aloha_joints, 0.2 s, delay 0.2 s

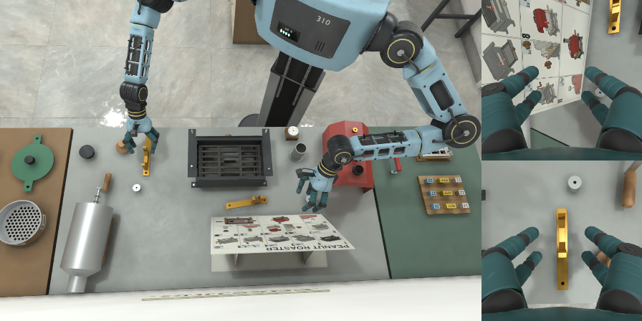R joints 25 62 -59 80 81 -27 66, 500 -364 913, 46 26 -85, 49 -87 0, 56, tips 19 -36 131, 19 36 131, -19 36 131, -19 -36 131. L joints 25 66 -62 128 24 -65 97, 423 238 1019, 50 1 -87, -75 -49 -43, 56, tips 19 36 131, 19 -36 131, -19 -36 131, -19 36 131. Torso joints 912. Base. Camera 775 92 2026, -34 -10 -93, -46 88 8
[0.443, 1.160, -1.074, 2.230, 0.415, -1.142, 1.697, 0.50, 0.019, 0.036, 0.131, 0.019, -0.036, 0.131, -0.019, -0.036, 0.131, -0.019, 0.036, 0.131, 0.439, 1.080, -1.024, 1.394, 1.410, -0.479, 1.157, 0.50, 0.019, -0.036, 0.131, 0.019, 0.036, 0.131, -0.019, 0.036, 0.131, -0.019, -0.036, 0.131, 0.912, 0.000, 0.000, 0.000]

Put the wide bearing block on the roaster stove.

[0.444, 1.160, -1.074, 2.229, 0.417, -1.142, 1.696, 0.51, 0.019, 0.036, 0.131, 0.019, -0.036, 0.131, -0.019, -0.036, 0.131, -0.019, 0.036, 0.131, 0.460, 0.976, -1.025, 1.260, 1.436, -0.478, 1.073, 0.40, 0.019, -0.031, 0.131, 0.019, 0.031, 0.131, -0.019, 0.031, 0.131, -0.019, -0.031, 0.131, 0.912, 0.000, 0.000, 0.000]
